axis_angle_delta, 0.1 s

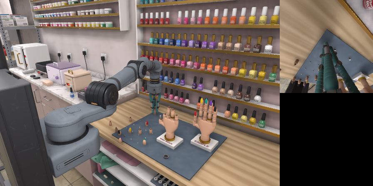R 716 127 41, 1 0 -100, 98 -20 1, 16. Base. Camera -187 -622 620, 67 65 -36, 69 -72 -2

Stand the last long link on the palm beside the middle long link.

position: 0.0 0.0 0.0; gripper: 1.0
base: 0.0 0.0 0.0
